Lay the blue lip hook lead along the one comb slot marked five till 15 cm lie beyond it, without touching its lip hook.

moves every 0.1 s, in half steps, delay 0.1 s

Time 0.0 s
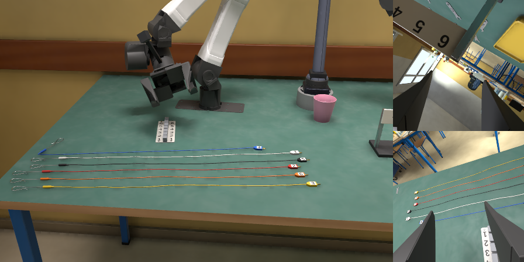C527 R485580446529544415406529483075 L655579422454539420587539470075

hold
R502502498505496505500
R501504496510490512500
R501506494516480524500
R498508490524472535500
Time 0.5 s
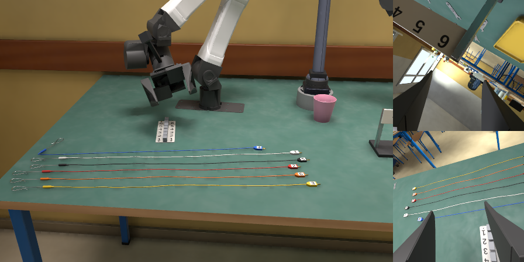C527 R485581445531551420405524478075 L655579422454539420587539470075

R496512490529466542500
R496516490530462546492
R492520491530460548500
R491520493530458548483
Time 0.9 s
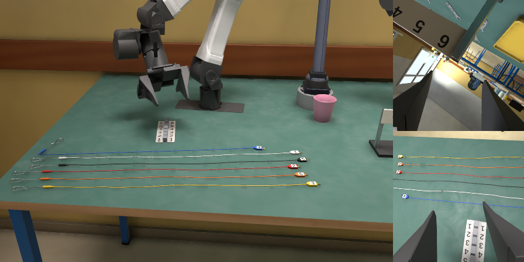C527 R485584444530574440410502457067 L655579422454539420587539470075

R487520494530458548500
R487518494530456548486
R485518494528454548500
R483518495526454546486
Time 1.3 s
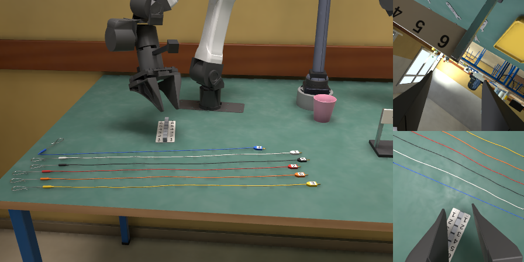C527 R483588443517592464428486432040 L655579422454539420587539470075

R483518495528454546500
R480516491528452546492
R478516489526452546500
R478516489526454546500
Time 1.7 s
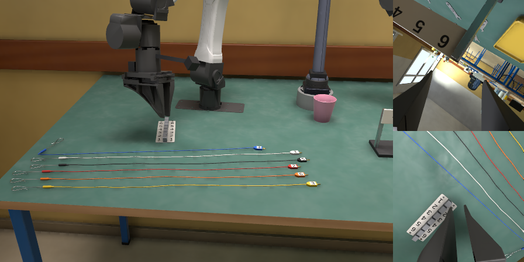C527 R479592442496599484459483410018 L655579422454539420587539470075

R477516486524454547500
R476514480524454547500
R476512478521458543500
R480508477516466538500
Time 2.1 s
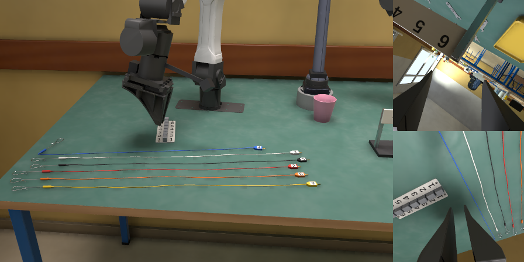C527 R476596441469595496492493401018 L655579422454539420587539470075

R482506479511474531500
R485506480508480523500
R489506486507486515500
R494504491
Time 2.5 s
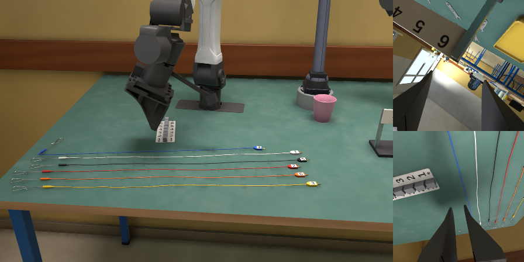C527 R473597438456590497506499400018 L655579422454539420587539470075

hold
hold
R489520494502498502500
R481538493506498501500
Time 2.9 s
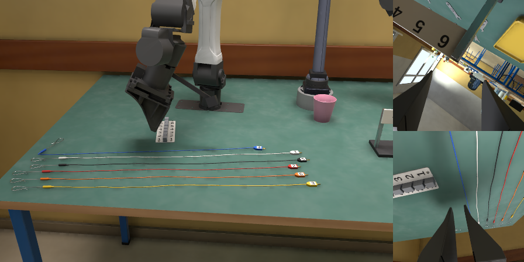C527 R473598438455589497507500400018 L655579422454539420587539469075

R481552493508498501500
R483554495508498501500
R487550496
R490544500504498499500
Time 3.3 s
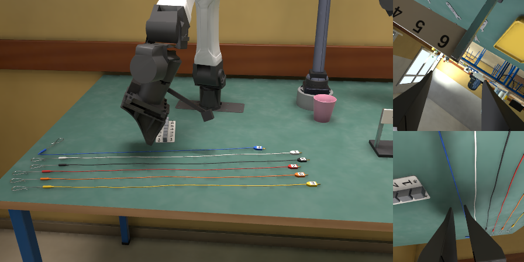C527 R470607435455589499509503400018 L655579422454539420587539470075

R492534503
R494526503504500499496
R498520502
R499522506504500499496
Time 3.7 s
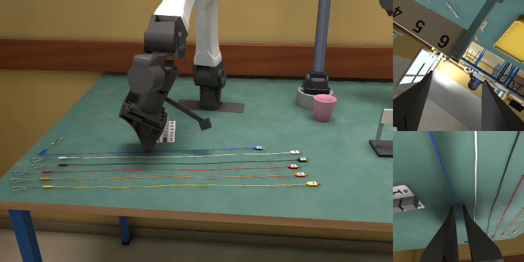C527 R469609435455589499509503400010 L655579422454539420587539470075

R499522506
R499522506504500499497
hold
R501522506504500499497
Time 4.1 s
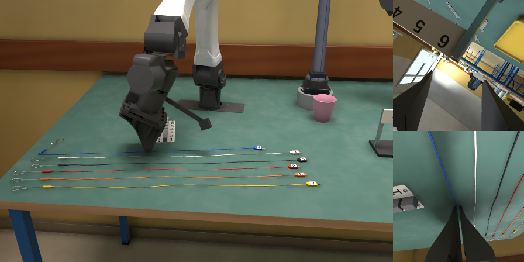C527 R469609435455589498509503400005 L655579422454539420587539470075

hold
R499518508
R497498507502500500500
R497476505
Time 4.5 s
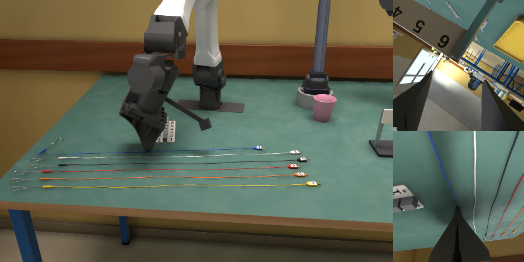C527 R469609435455589498509503400000 L655579422454539420587539470075

R497458507
R495444505496500503500
R494446503
R493456505
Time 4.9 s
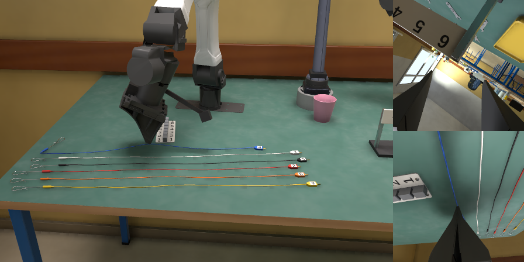C527 R469603437455589500509504400000 L655579422454539420587539470075

R495472505
hold
hold
hold
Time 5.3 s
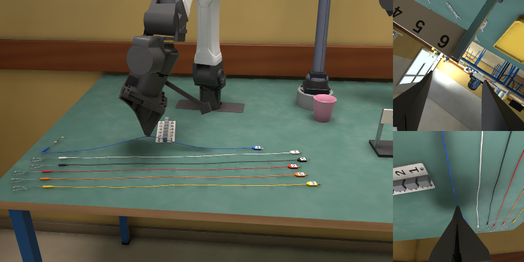C527 R469601438455589499509504400000 L655579422454539420587539470075

hold
hold
hold
hold
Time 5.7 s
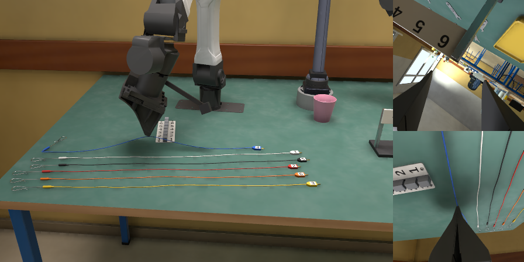C527 R469601438455589499509504400000 L655579422454539420587539470075

hold
R502488526500498500500
R507486554502496498500
R508486582
R508488594502496498500
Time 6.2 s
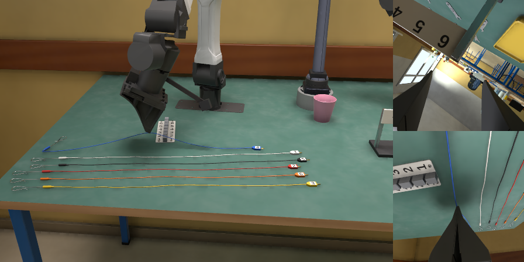C527 R469599443455589498510503401000 L655579422454539420587539470075

R509492600502494498500
R510496596500492498500
R506502586498494500500
R504508572498494500500
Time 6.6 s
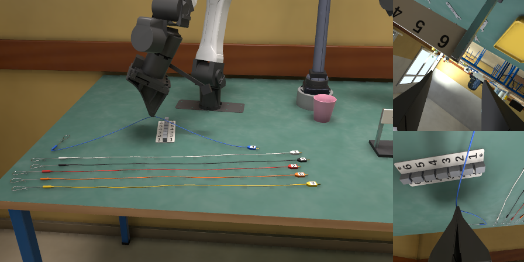C527 R470597462454589495513502401000 L655579422454539420587539470075

R506514558498496500500
R506518537
R507520515502500500500
R508520497504500499500
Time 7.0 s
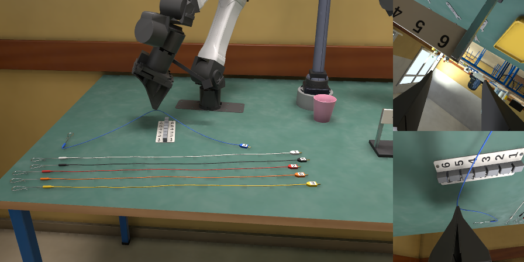C527 R470599470453588495515502401000 L655579422454539420587539470075

R504518489
R504518489
R503514491
R503510493
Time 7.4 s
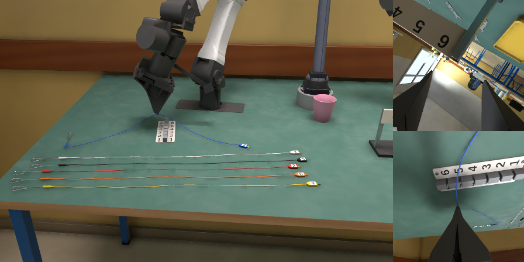C527 R471601468454589495515503401000 L655579422454539420587539470075

hold
hold
R498506500
hold
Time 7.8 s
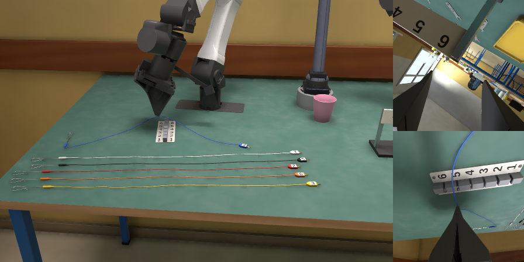C527 R471602468454589495515503401000 L655579422454539420587539470075

hold
R500508500
R500512500
R498516500
R498518500
